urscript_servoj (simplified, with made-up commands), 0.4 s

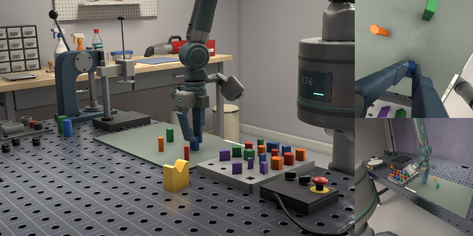R joints 8 61 103 1 16 -112, 545 -71 42, 0 1 -100, -97 -23 0, 14. Torso joints 404. Base. Camera 1148 1090 425, -41 -88 -24, -90 43 -4
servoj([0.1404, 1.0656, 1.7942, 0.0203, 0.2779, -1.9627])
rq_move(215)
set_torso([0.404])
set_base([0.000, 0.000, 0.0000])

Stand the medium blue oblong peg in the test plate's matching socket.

servoj([0.1396, 1.0269, 1.8136, 0.0192, 0.2971, -1.9606])
rq_move(255)
set_base([0.000, 0.000, 0.0002])
